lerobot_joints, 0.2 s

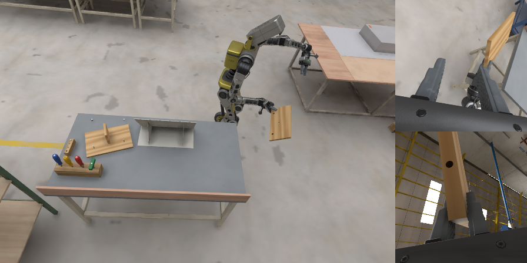R joints -7 5 -25 90 -115 -78 48, 417 -260 123, 61 -67 41, 64 12 -76, 16. L joints 83 37 -65 91 -76 64 13, 525 33 341, 21 -74 -64, -67 -59 46, 43. Torso joints 422. Base. Camera 103 -1714 1437, -13 59 -79, 94 34 10
{"right_j1.pos": -6.7, "right_j2.pos": 5.0, "right_j3.pos": -25.0, "right_j4.pos": 90.1, "right_j5.pos": -115.5, "right_j6.pos": -77.9, "right_j7.pos": 48.3, "right_grip.pos": 14, "left_j1.pos": 83.3, "left_j2.pos": 37.1, "left_j3.pos": -65.4, "left_j4.pos": 90.9, "left_j5.pos": -76.4, "left_j6.pos": 63.7, "left_j7.pos": 13.2, "left_grip.pos": 39, "t1.pos": 422.3, "forward.pos": 0.0, "left.pos": 0.0, "turn_left.pos": 0.0}

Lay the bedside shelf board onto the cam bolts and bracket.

{"right_j1.pos": -0.4, "right_j2.pos": 7.0, "right_j3.pos": -33.5, "right_j4.pos": 82.4, "right_j5.pos": -122.7, "right_j6.pos": -78.2, "right_j7.pos": 58.3, "right_grip.pos": 0, "left_j1.pos": 81.4, "left_j2.pos": 26.5, "left_j3.pos": -65.1, "left_j4.pos": 79.6, "left_j5.pos": -74.7, "left_j6.pos": 61.4, "left_j7.pos": 6.8, "left_grip.pos": 39, "t1.pos": 422.4, "forward.pos": 0.0, "left.pos": 0.0, "turn_left.pos": 0.0}
